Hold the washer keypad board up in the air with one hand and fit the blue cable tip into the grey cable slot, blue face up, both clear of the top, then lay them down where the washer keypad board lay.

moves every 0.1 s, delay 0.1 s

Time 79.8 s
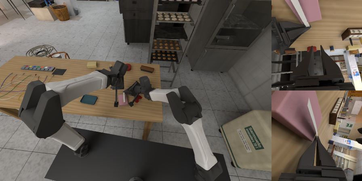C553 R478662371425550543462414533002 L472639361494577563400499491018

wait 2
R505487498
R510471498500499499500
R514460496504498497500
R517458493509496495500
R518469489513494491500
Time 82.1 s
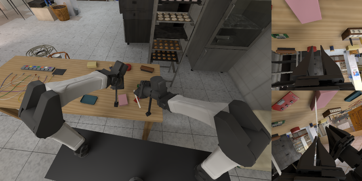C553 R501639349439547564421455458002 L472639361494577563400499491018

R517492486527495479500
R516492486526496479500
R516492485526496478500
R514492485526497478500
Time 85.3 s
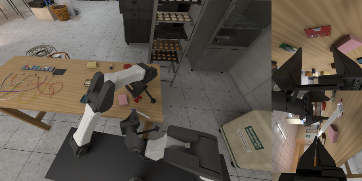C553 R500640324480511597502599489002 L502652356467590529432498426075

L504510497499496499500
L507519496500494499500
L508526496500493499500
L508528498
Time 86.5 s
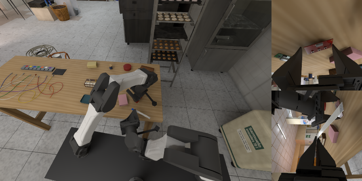C553 R500640324480511597502599490002 L503661355464590527437498422075

L497490496515499489500
L499487500517499488500
L504488507516499489500
L506491511514499491500
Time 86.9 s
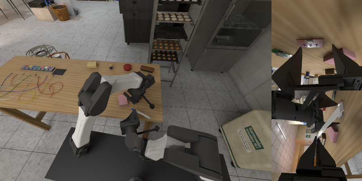C553 R500640324480511597502599490002 L500658351471589535437510423075

hold
hold
L505496508505499497500
hold
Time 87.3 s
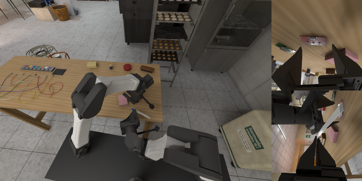C553 R500640324480511597502599490002 L501658352475588541438518423075

L502497504502499499500
L501499503497500503500
L501502502492500506500
L500505499487501510500
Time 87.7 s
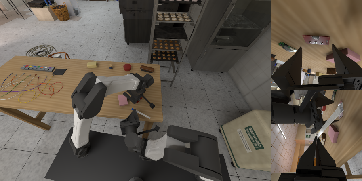C553 R500640324480511597502599490002 L503657355475588541439519423075

L495508493483502512500
L491507488484502511500
L489506486486502509500
hold
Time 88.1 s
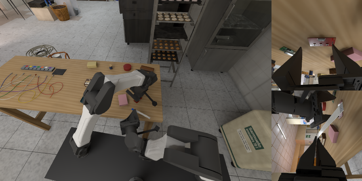C553 R500640324480511597502599490002 L503659355468589532437505422075

hold
hold
L498501496
hold
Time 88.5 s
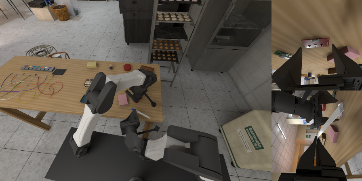C553 R500640324480511597502599490002 L502659353466590528437500423075

L500501498498500501500
hold
hold
L498506498498499501500
L498510500497498502500
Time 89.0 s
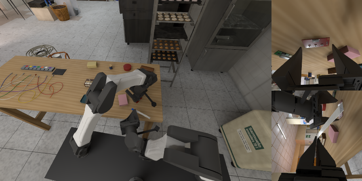C553 R500640324480511597502599490002 L502659353465590528437499423075

L498511500
L499509500
L499505499
hold
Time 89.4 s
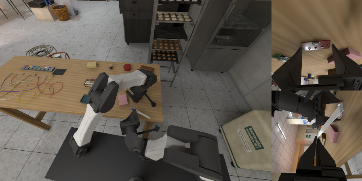C553 R500640324480511597502599490002 L501661354464590526437497422075

hold
L499504499499498500496
hold
L499504499499499501496
L499503498499499501496
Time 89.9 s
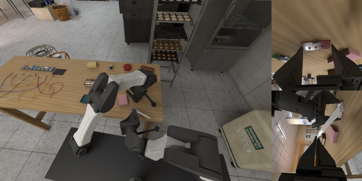C553 R500640324480511597502599490002 L501661354464590526437497422069

L499503498499499501496
L499503498499499501496
L499503498499499500496
hold
L498504499499499500496
hold
L499504498
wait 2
L498498498
L498491498
L496480496498500499500
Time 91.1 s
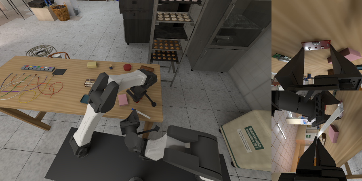C553 R500640324480511597502599490002 L501661354464590526438497422064

L493470494498501497500
L488464490498503495500
R502498502501501499500 L483464486497505493500
R508498510501504499500 L480470483497505493500
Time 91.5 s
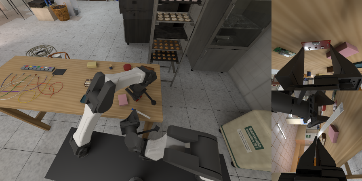C553 R500640324480511597502599490002 L500653353467591526438500422064

R514498519501507498500 L481476483497505494500
R518499527502510497500 L487483486498505494500
R519499530502512496500 L493489491
R515500531502513495500
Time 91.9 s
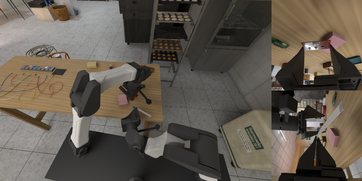C553 R503640330487510599502599490002 L493646348472593525435501424064

R512499529502513495500
R508500523501511495500
R507501515500508495500
R505502508
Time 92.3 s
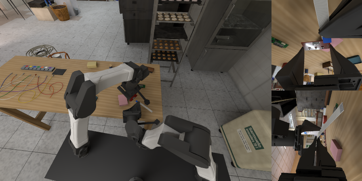C553 R506640339498508600502600492002 L492645347473593525434501425064

hold
hold
hold
hold
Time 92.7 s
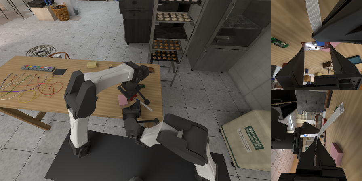C553 R506640340500508600504600492002 L492645347474593525434501425064

R500508504499504493500
R498514508498506490500
R497518511498508487500
R499519511497508486500
R500515509497507487500
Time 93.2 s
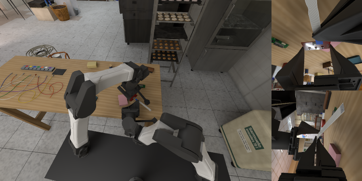C553 R505643342505509600508599491002 L492645347474593525434501425064

R502511506
hold
hold
R503503500499502496500
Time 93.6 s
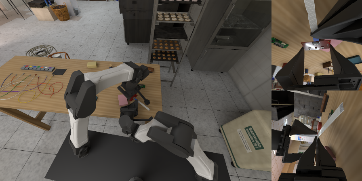C553 R504646344509510599515598489002 L492645347474593525434501425064

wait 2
L503498499
R503502500 L505498498500502499500
L506498497
hold
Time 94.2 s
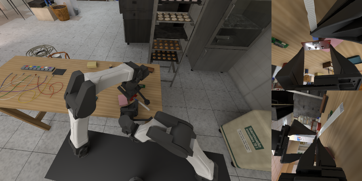C553 R504646344510510599516598489002 L493645347474593525433501426064

hold
L503499499500501499500
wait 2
R503502500
L502499499500501499500
L503499499
R503502500
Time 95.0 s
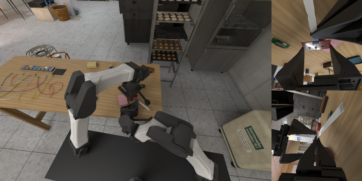C553 R505646345510510599516598488002 L494645347474593526433502426064

hold
R503502500 L502499499500501499500
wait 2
L502500500
R502502500500501497500 L502502500499501499500
hold
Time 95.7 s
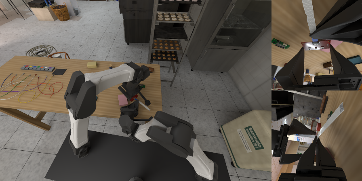C553 R505646345510510599516598488002 L494645346474593526432501426064

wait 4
L502502500
hold
R501500499 L502503500499501500500
L502503500
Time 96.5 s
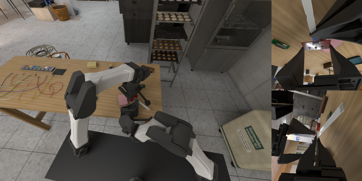C553 R505647345511510599518598488002 L494645346474593525432501427064

hold
L502502500
R501499500
hold
hold
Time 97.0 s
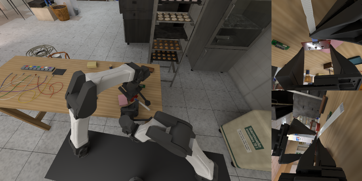C553 R505647344511510599518598488002 L494646346474593525432500427064

R500500500
L502502499
R500500500500500499500
hold
R500500499 L502502499
hold
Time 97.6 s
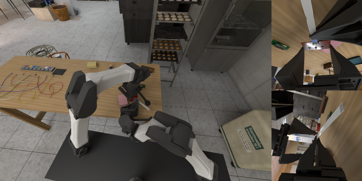C553 R504647344511510599518598488002 L494646346474593525432500427064

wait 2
L502501501
L501501501
R500500500 L500501502500500500500
L499501503500499500500
hold
L499501502
L499501502
hold
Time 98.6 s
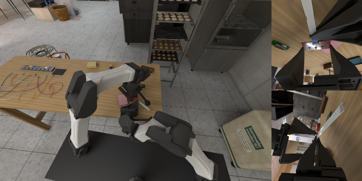C553 R504647344510510599518598488002 L493646347474593525432500426064

hold
hold
R497503497499499499500
R494506494499498498500
R492509493
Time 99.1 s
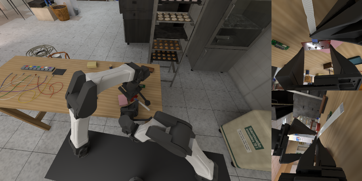C553 R504647344510510599518598488002 L493646347474593524433500426064

R493510493498498497500
R495508495
R497505496499499498500
R498505497
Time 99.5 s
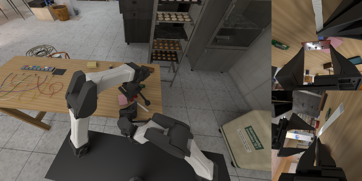C553 R502649342508511599520597488002 L493646347474593524433500426064

hold
R500503499
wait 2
L502501499
L505501497500502500500
L506502496
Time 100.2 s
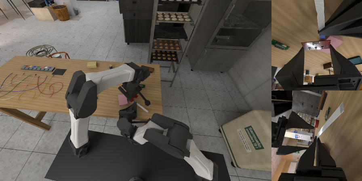C553 R501649342507511599520597488002 L493646347474593525432500426064

L506502496500502500500
hold
hold
hold
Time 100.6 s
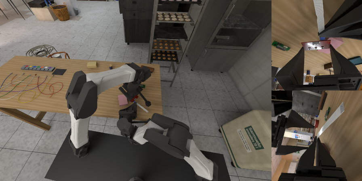C553 R501649342507511599520597488002 L495646345474593525431500428064

hold
L501503500499500500500
L501504500
L501505500
hold
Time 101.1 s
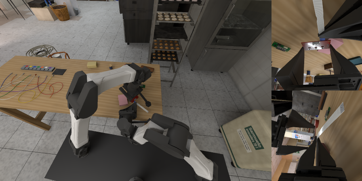C553 R501649342507511599520597488002 L495646345474593525431500428064

L501504499499500500500
L501505499
hold
hold
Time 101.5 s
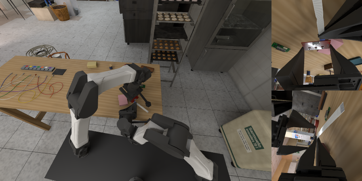C553 R501649342507511599520597488002 L495647345474593524431499428064

hold
L500503501499500500500
L499503502
L498503502499499500500
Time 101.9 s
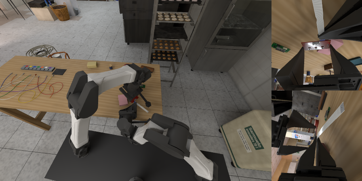C553 R501649342507511599521597488002 L494647345473593524431499427064

L498502503
L498502503
L498502502499499500500
hold
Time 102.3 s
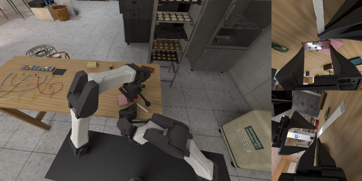C553 R501649342507511599521597487002 L493648346473593523432499426064

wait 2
L500501501
L499501502
L498501502500499500500
L498501502
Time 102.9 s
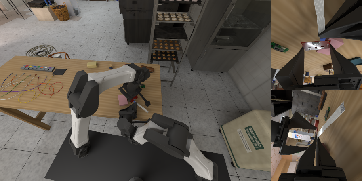C553 R501649342507511599521597487002 L493648347472593523433498426064

hold
hold
L500498501500500499500
L500496501
L500494501501500499500
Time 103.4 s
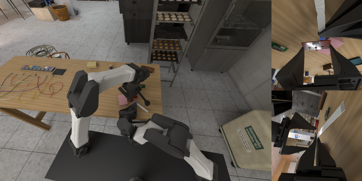C553 R501649342507511599521597487002 L493648347472593523433499426064

L501493501501500498500
hold
hold
hold
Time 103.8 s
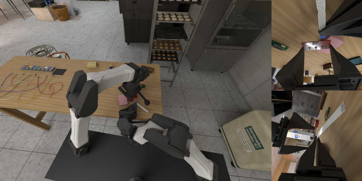C553 R501649342507511599521597487002 L493647348473593524433500425064

hold
L504497497500501499500
L506497495500503499500
L508497493
L508498494500503499500
L506498495
hold
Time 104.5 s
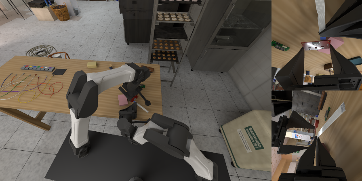C553 R501649342507511599521597487002 L495646346474593525431500427064

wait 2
R500499500500500500500
R500497500
R500495500501500501500
R500493500
R500492500
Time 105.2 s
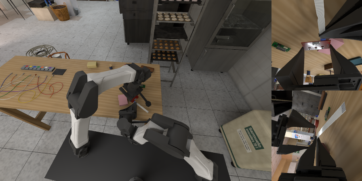C553 R501649342507511599520597488002 L495646346474593525431500428064

R499491500501500502500
hold
hold
hold
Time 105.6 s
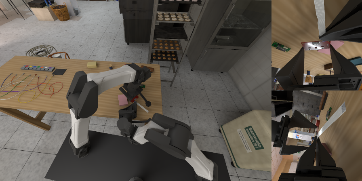C553 R501647342507511599519597488002 L495646346474593525431500428064

hold
L499498501
L497499503500499500500
L495499505500498500500
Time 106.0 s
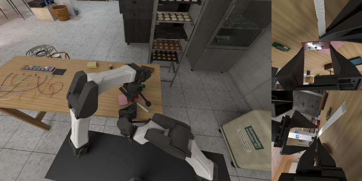C553 R501647342507511599519597488002 L495646346474593525431500427064

L494499505500498500500
L494499505500498499500
R500500500500500500500 L500500500500500500500
hold
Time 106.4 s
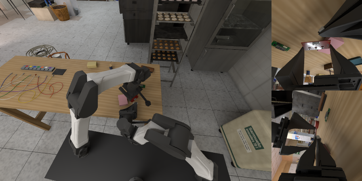C553 R502648341508511599519597487002 L494646347474593524432500426064

hold
hold
R499499503500500500500
R500500500500500500500
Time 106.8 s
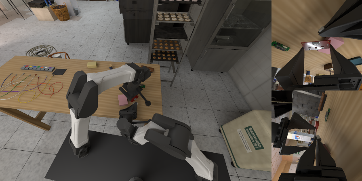C553 R502649340508511599519597487002 L494646347474593524432500427064

hold
hold
R499500500500500500500 L500500500
hold
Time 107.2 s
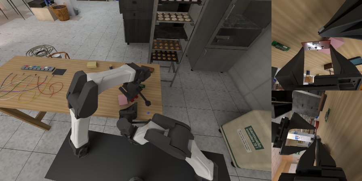C553 R502649340508511599520597487002 L494646347474593524432500427064

hold
R500500500
hold
hold
